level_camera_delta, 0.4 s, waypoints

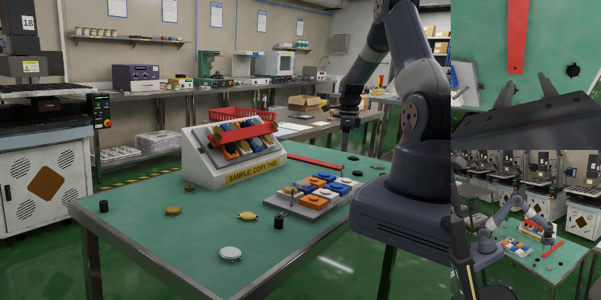R 454 322 1259, 0 100 0, 32 0 95, 53. Base. Camera 404, 1 27 96, 100 -3 0

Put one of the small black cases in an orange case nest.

R575510600501484500500 B500500500
